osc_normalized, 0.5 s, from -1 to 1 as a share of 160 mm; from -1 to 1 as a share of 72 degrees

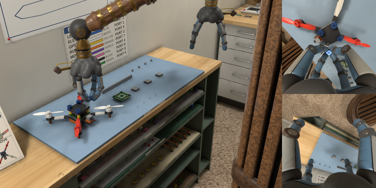R 602 -353 1061, 0 0 -100, 0 100 0, 195, tips 0 -110 179, 109 0 179, 0 109 179, -109 0 179. L 590 325 979, 0 0 -100, 81 59 0, 14, tips 0 16 179, 17 0 178, 0 -18 179, -17 0 179. Base. Camera -449 736 1598, 73 -47 -49, -55 -83 -3

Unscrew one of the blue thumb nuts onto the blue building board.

[0.000, -0.002, 0.000, 0.000, 0.000, 0.000, -1.00, 0.000, 0.000, 0.000, 0.000, 0.000, 0.000, 0.000, 0.000, 0.000, 0.000, 0.000, 0.000, 0.041, -0.508, -0.079, 0.002, -0.005, -0.772, 1.00, 0.000, 0.000, 0.000, 0.000, 0.000, 0.000, 0.000, 0.000, 0.000, 0.000, 0.000, 0.000, 0.000, 0.000, 0.000]
